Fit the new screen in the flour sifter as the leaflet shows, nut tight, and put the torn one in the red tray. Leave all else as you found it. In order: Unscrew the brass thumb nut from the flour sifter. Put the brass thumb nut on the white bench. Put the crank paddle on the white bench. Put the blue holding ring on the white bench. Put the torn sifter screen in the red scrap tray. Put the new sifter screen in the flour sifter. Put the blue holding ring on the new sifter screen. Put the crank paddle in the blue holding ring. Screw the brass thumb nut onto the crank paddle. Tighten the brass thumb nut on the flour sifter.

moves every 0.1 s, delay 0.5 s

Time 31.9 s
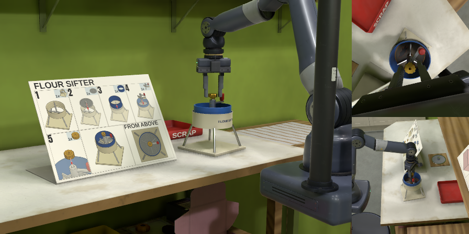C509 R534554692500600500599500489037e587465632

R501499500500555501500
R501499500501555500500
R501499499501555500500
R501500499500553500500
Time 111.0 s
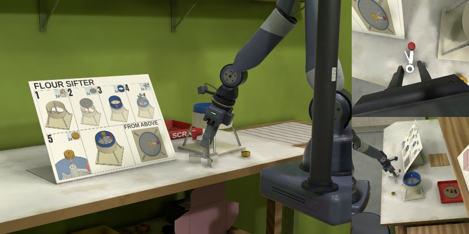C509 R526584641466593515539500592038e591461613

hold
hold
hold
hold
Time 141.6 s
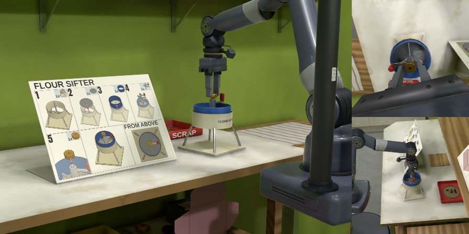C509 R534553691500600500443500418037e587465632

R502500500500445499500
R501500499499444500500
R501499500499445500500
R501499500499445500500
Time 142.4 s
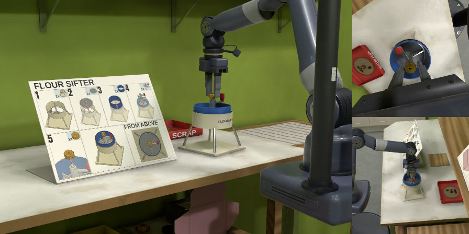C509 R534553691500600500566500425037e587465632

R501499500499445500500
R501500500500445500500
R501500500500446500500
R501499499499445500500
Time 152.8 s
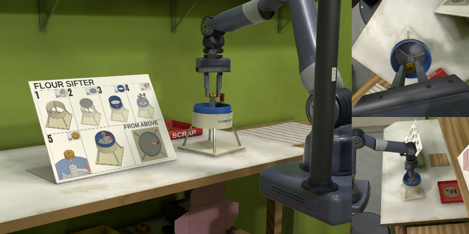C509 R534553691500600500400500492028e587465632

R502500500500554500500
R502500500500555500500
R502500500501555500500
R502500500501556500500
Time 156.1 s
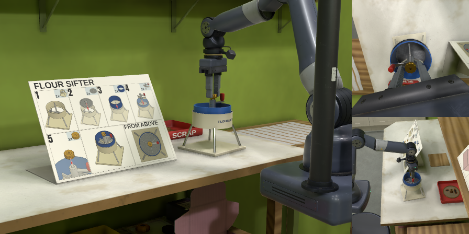C509 R534554691500600500443500418037e587465632

R501500499499446500500
R500499499500446500500
R500499500500445500500
R501500500500446499500
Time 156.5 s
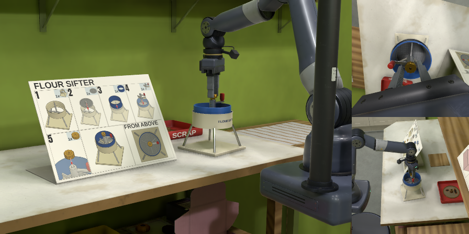C509 R534554691500600500470500405037e587465632

R501500500500446499500
R501499499499445500500
R501499500499446500500
R501499500499446500500
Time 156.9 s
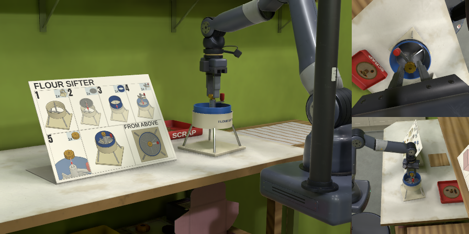C509 R534554691500600500548500413037e587465632

R501500500500445500500
R501500500500446500500
R501499499500446499500
R501499499500445499500
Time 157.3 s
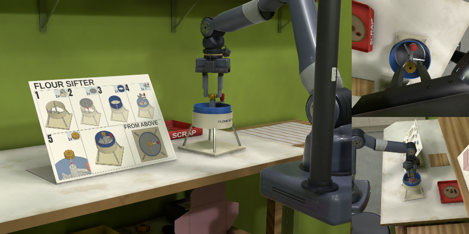C509 R534554691500600500597500476037e587465632

R501499500499446500500
R501500500499445500500
R501500500500446500500
R501499499500446500500
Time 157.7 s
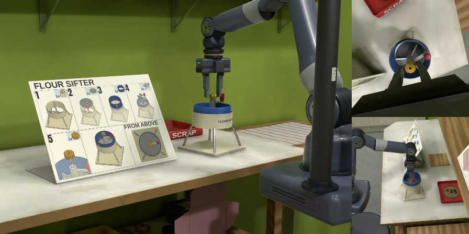C509 R534554692500600500578500562037e587465632

R501499500500445499500
R501500500500446499500
R501500500499446500500
R501499500499446500500
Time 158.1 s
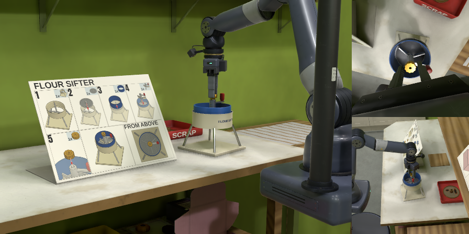C509 R534554691500600500508500600037e587465632

R501499500500446500500
R501499499500445500500
R501500499500445500500
R501500500500447500500
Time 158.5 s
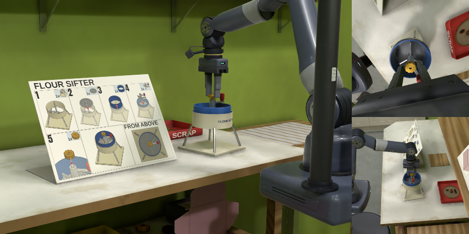C509 R534554691501600500440500580037e587465632

R501499500500463500500
hold
R501499500500498500500
R501500500500500500463
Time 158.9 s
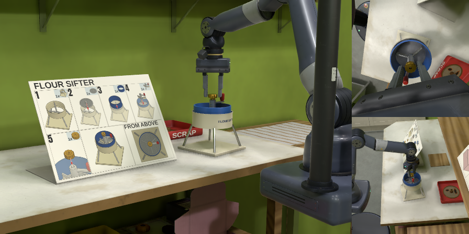C509 R534554691500600500400500501037e587465632

hold
hold
hold
hold
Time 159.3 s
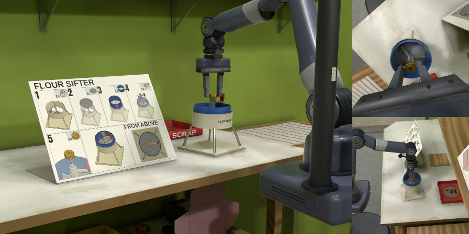C509 R534554691500600500409500460037e587465632

hold
R501499499500523500500
R501499499500546500500
R501499499500554500500
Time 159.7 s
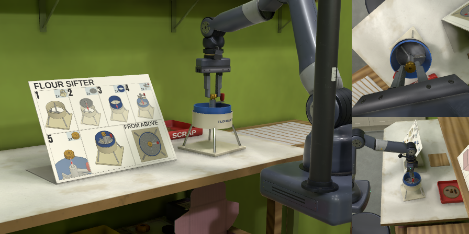C509 R534554692500600500409500459028e587465632

R501499500501554500500
R501499500501555500500
R501499500501555501500
R501499500501555501500
R501499499501555500500
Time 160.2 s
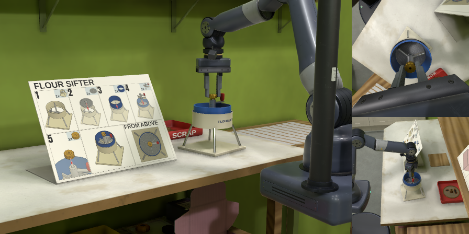C509 R534554692500600500400500492028e587465632

R501499499501555500500
R501499499501555500500
R501499500501555501500
R501499500501555500500
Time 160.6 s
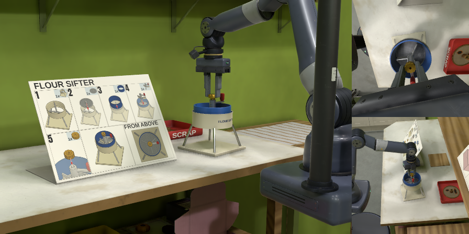C509 R534554691500600500426501567028e587465632

R501499500501555500500
R501499500502554500500
R501499500502555500500
R501499499501553500500
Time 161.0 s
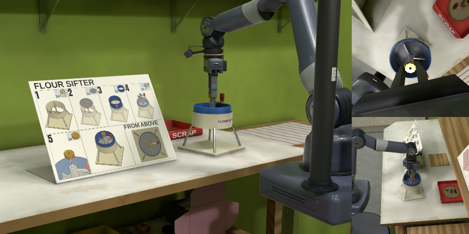C509 R534554691501600499499501600028e587466632

R501499499501540500500
R501499500501525500500
R501499500501519500500
R501499500501518500500
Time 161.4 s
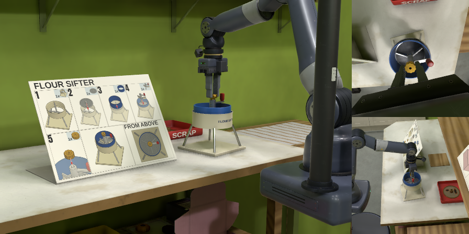C509 R534554691500600499572501569028e587466632

R501499500501518500500
R501499500500518500500
R501499500500518500500
R501499499501518500500
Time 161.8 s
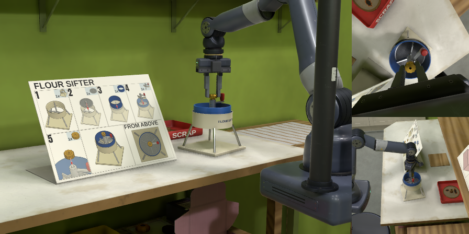C509 R534554691500600499599500513028e587465632

R501499499500518500500
R501499499500518500500
R501499500500513500500
R501499500500509500500
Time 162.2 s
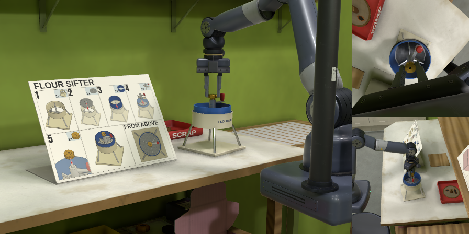C509 R534554691500600499599500489028e587465632

R501499500500507500500
R501499500500507500500
R501499499500507500500
R501499500500498500500
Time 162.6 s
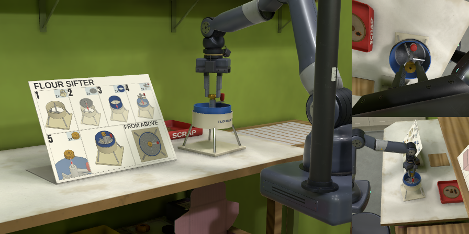C509 R534554691500600500592500461028e587465632

hold
hold
hold
hold
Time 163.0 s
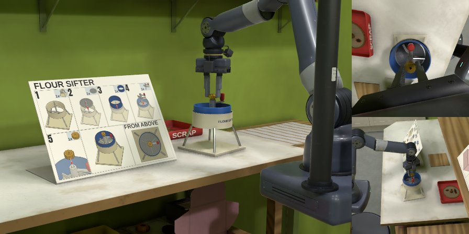C509 R534554692500600500588500453028e587465632

R501499500500499500514
hold
hold
R501500499
hold
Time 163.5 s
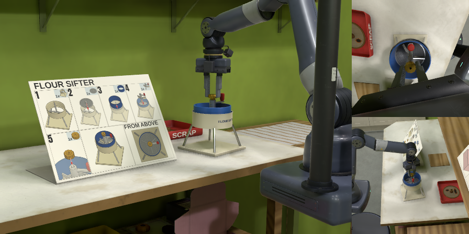C509 R534554692500600500589500455028e587465632

hold
hold
R501489500
R502478499501500501500
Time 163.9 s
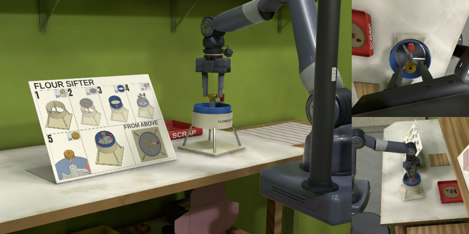C509 R534554692500600500590500456042e587465632

R505471495504500504500
R509469490507500506500
R516470482509500508500
R522473476510500509500
R525474473510500509500
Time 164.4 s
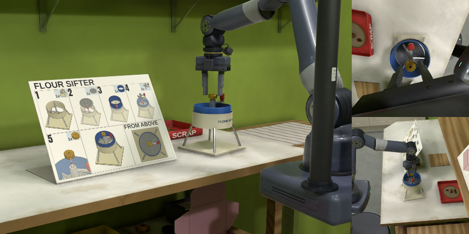C509 R534549691500600500590500456042e588465631

R523477475509500508500
R519483480507499507500
R514492486506499505500
R507502493505500504500
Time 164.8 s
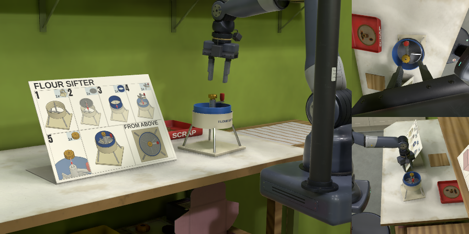C509 R538538686490599511589514456042e597460620

R503508497504500504500
R501507499
hold
hold
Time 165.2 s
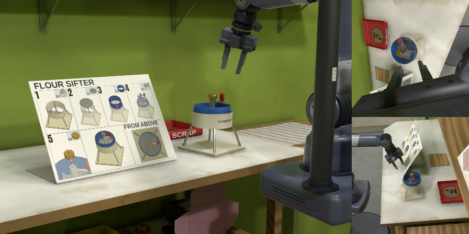C509 R547530676479595523587529460042e614458601

hold
R501500500
hold
hold
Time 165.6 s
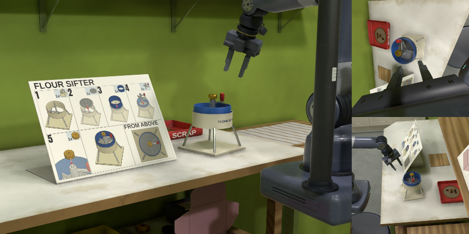C509 R549532675475593528585535461042e619459596

hold
hold
hold
hold
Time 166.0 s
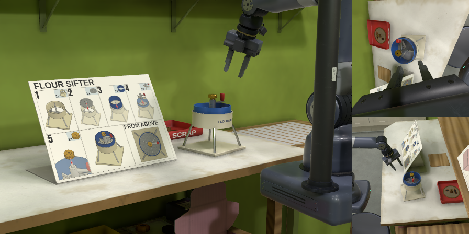C509 R549532675475593528585535461042e619459596

hold
hold
hold
hold
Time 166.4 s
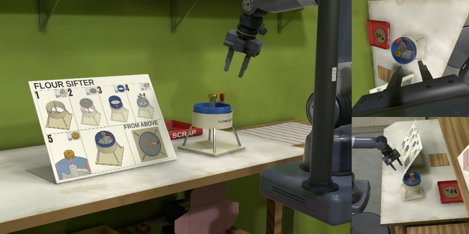C509 R549532675475593528585535461042e619459596

done
